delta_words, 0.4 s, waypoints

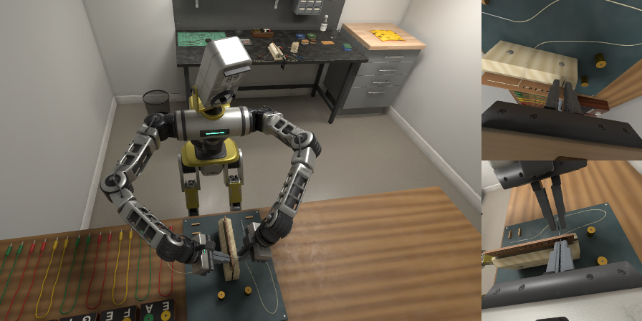R 5 851 366, 75 64 14, 19 0 -98, 1. L 61 850 377, -46 89 -8, 18 0 -98, 11. Base. Camera 1808, 5 72 69, 100 -7 0

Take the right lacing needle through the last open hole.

R right 0 tipaway 0 close 1 L left 20 up 2 near 4 tipaway 5 tipright 27 B500500500
